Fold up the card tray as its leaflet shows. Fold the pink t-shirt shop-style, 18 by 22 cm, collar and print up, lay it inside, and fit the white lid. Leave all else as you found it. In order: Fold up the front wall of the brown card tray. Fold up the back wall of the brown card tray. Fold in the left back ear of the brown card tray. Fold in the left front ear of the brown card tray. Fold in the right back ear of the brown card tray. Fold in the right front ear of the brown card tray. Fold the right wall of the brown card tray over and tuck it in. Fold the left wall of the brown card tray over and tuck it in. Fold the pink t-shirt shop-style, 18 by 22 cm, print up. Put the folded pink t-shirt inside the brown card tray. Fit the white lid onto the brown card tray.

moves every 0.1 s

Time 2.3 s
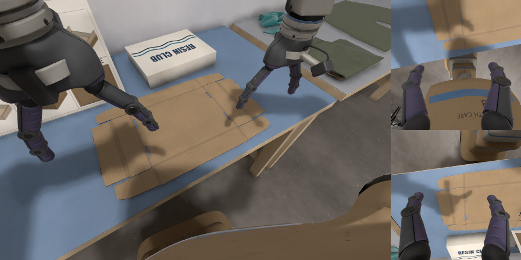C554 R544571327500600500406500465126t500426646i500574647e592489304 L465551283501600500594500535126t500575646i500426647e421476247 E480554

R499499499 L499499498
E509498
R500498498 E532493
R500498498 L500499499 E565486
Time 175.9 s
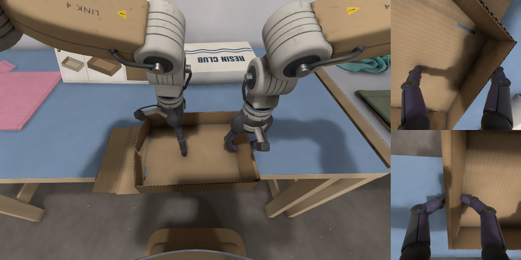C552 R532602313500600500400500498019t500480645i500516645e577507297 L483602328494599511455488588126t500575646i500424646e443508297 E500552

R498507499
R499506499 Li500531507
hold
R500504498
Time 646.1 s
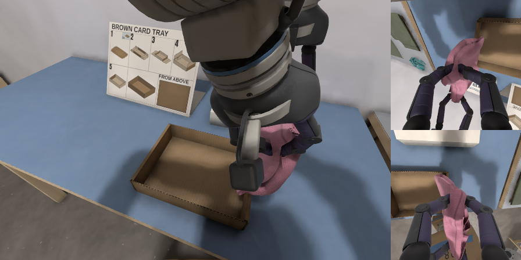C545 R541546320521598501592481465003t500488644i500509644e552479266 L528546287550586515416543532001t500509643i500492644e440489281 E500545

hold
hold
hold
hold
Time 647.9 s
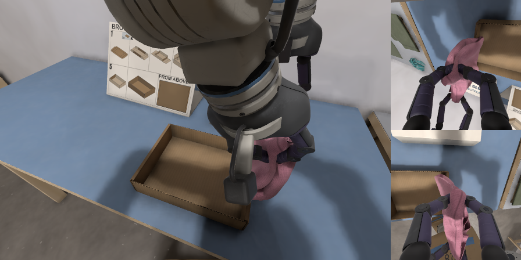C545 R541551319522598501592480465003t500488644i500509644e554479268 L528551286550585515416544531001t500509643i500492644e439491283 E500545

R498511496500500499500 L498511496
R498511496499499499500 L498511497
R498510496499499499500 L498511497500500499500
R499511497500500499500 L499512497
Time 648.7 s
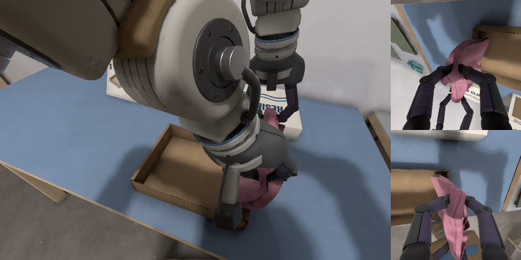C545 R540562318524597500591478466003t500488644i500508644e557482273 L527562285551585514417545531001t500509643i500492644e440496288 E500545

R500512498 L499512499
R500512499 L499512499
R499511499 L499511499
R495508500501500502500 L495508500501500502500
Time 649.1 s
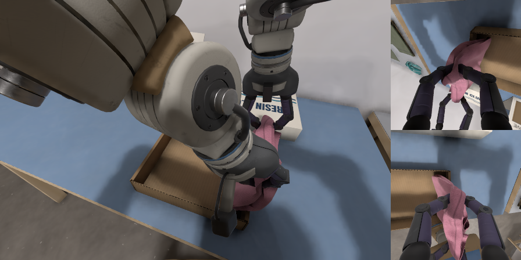C545 R539567318524597500591478466003t500488644i500508644e559485276 L527567285551585514416545531001t500509643i500492644e440500290 E500545

R490505502502500504500 L490505502501500504500
R488503503502500505500 L488503503502500505500
R488503503502500505500 L488503504502500505500
R489503503502500505500 L488504504502500505500
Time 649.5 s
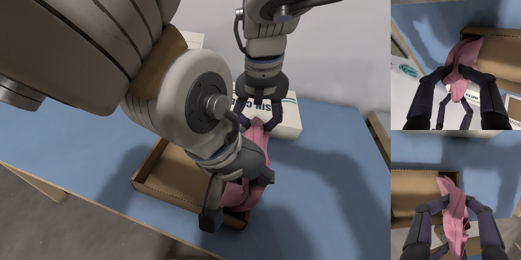C545 R534569320517599503593485465003t500488644i500508644e561486278 L522569287545588516413538532001t500509643i500492644e440499289 E500545

R488503503502500505500 L488504503502500505500
R488504503502500505500 L488504503502500505500e496496498
R488505503502500505500 L488504503502500505500
R488506503502500505500 L488505503502500505500
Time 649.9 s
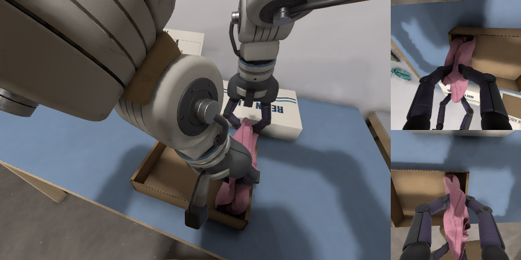C545 R529572322510599506593493465003t500488644i500508644e562488280 L517572289539590519411531534001t500509643i500492644e439497288 E500545

R488506504502500505500 L488507503502500505500
R488507504502500505500 L487507504502500505500
R488507503502500505500 L487507504502500505500
R488508503502500505500 L488507503502500506500
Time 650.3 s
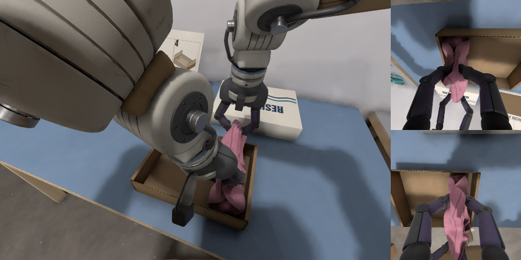C545 R524575324503600508594500465003t500488644i500508644e564490283 L511575291532592521409524534001t500509643i500492644e439497288 E500545

R488507503502500505500 L488507503502500506500
R490505502502500504500 L491505502501500504500
R493503501 L493503501501500503500
R497501500501500501500
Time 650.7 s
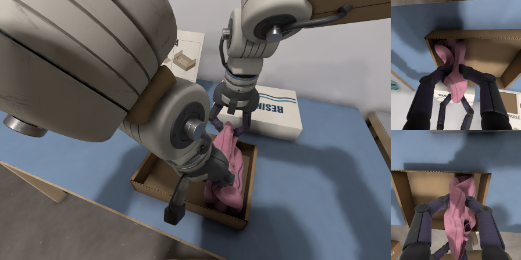C545 R520578325499599510594505465003t500488644i500508644e564493285 L507578292526594523408517535001t500509643i500492644e439497288 E500545

hold
R500499499 L500499499
hold
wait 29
R497500500500500501500 L496500501501500501500
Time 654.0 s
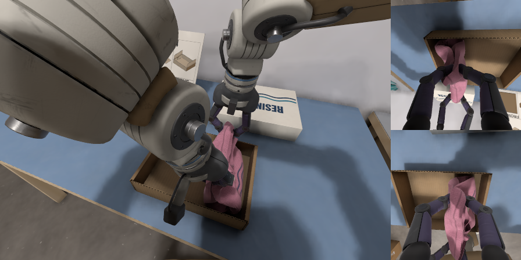C545 R520578326498599510594505465003t500488644i500508644e564493285 L507578292526594523408517535001t500509643i500492644e440497288 E500545

R493502502500500502500 L492502503501500502500
R488504504501500503500 L488504505501500504500
R484505506502500504500 L485505506502499505500
R483506506502500505500 L484506506503499505500
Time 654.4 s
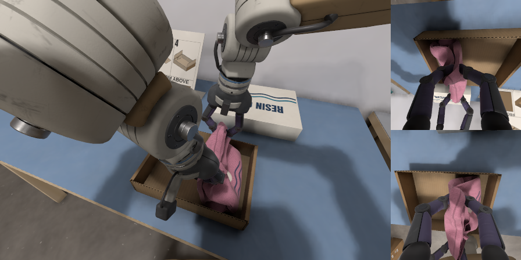C545 R515580328494599511593509465003t500488644i500508644e562495286 L502580295521594525407512535001t500509643i500492644e439497288 E500545

R484507506502500505500 L484507506502500506500
R485508505502500505500 L485509505502500506500
R486510504502500505500 L486510504502500506500e502500500
R486511504502500505500 L486511503502500506500e504496497
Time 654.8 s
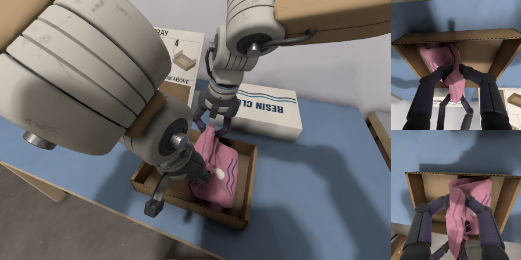C545 R508584331487598514592517465003t500488644i500508644e561499289 L496584297513595528406503535001t500509643i500492644e439497288 E500545

R486512504502500505500 L486511504502500506500e504495496
R486512504502500505500 L486512504502500505500e503499499
R487511504502500505500 L487512504502500504500
R488511504502500504500 L487511504502500504500
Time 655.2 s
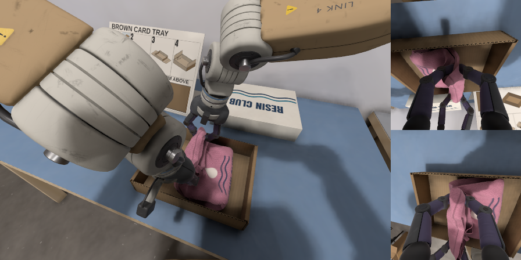C545 R502590333481597516591524466002t500488644i500508643e560505292 L490590300506595531406495535001t500509643i500492644e440497288 E500545

R488511503502500504500 L488511503502500504500
R490509502502500503500 L490509502501500503500
R493506501502500503500 L493505501501500502500
L496502500
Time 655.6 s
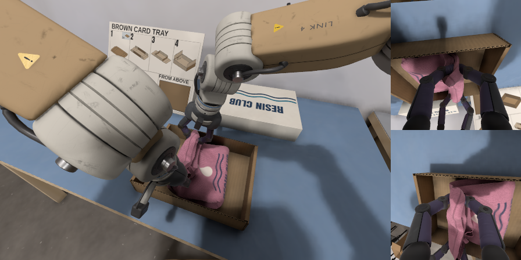C545 R498595334476596518590528466002t500488644i500508643e559508294 L485594301502595532407490535001t500510643i500492644e441499289 E500545

hold
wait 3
R500499499
L501499499
hold
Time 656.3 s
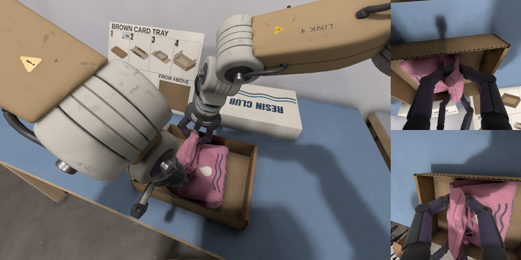C545 R498595335476595518590529467002t500488644i500508643e559509294 L485595301502594533407490535001t500510643i500492644e441499289 E500545

hold
hold
R498500500 L498500499500500501500
R495503501500500502500 L496503500501500503500
R493505502501500503500 L493505502502500504500
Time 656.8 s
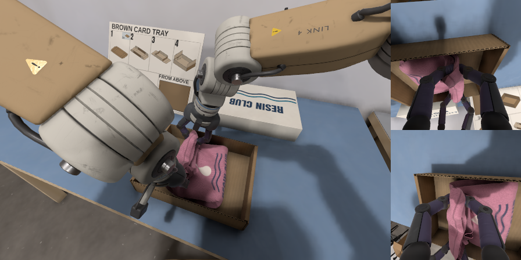C545 R496596335475595518589530467002t500488644i500508643e559510294 L484596302500594533407488535001t500510643i500492644e442500289 E500545

R492506502502500503500 L491506503502500505500
R490507503502500503500 L490507502502500506500
R490508503501500504500 L490508502502500506500
R492508503502500504500 L491508502502500505500
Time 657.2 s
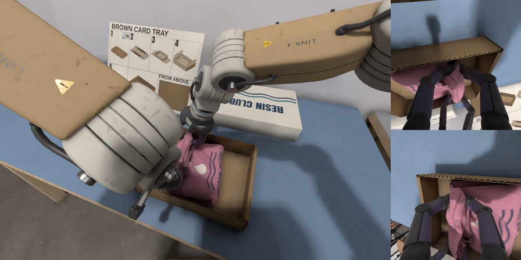C545 R492599337470593520588535467002t500488644i500508643e558513296 L480599303493593536408480535001t500510643i500492644e446501290 E500545

R492508502502500504500 L492507502502500504500
R492507502502500504500 L492507502502499504500
R492507502501500504500 L492507502502500504500
R493506501501500503500 L493506502501500504500
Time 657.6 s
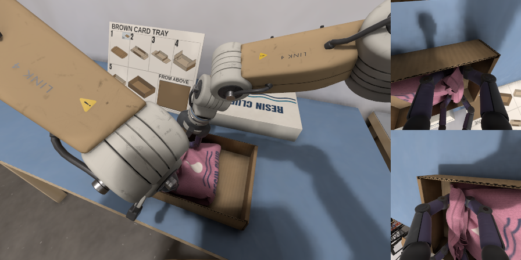C545 R489603338465591522586540468002t500488644i500507643e558517297 L476603305487592538410473534000t500510643i500493644e448504290 E500545

R495504500501500502500 L495504501501500503500
L497502500
hold
R499501499
hold
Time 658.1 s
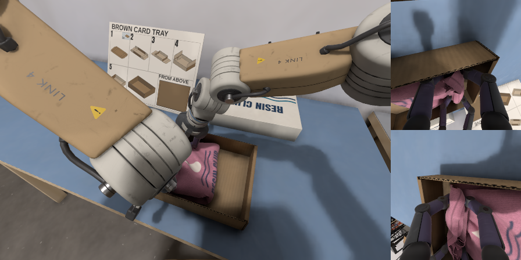C545 R487604339464590523585542468002t500488644i500507643e557518298 L475604305485591539410471533000t500510643i500493644e449505291 E500545

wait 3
R499500499
R500499499 L500499499
R500498499 L500498499
hold
R500498499 L500498499
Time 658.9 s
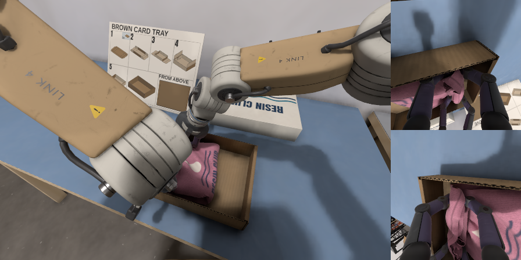C545 R488603339464590522585542468002t500488644i500507643e558518297 L475604305485591539410471533000t500510643i500493644e449505290 E500545

R500497498 L500498499500500499500
R501497498 L501498498
R505498497500501498500 L504499498499500498500
R509499496499501496500 L507499497498500496500
